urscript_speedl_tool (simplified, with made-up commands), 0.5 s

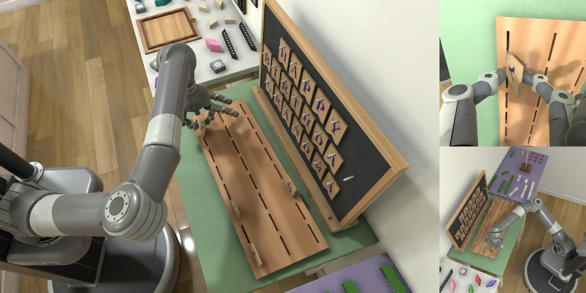R -129 770 581, 9 100 3, 93 -9 35, 21, tips 0 -23 176, 30 119 162, 0 21 178, -30 118 162. Base. Camera 851, -7 85 53, 100 8 0

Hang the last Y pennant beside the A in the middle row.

speedl(in_tool([0.001, 0.022, -0.074, -0.01, 0.00, -0.03]), a=5)
rq_move(191)
set_thumb([0.000, -0.016, 0.000])
set_index([0.000, 0.003, -0.002])
set_middle([0.000, 0.015, 0.000])
set_ring([0.000, 0.005, -0.004])
set_base([0.000, 0.000, 0.000])
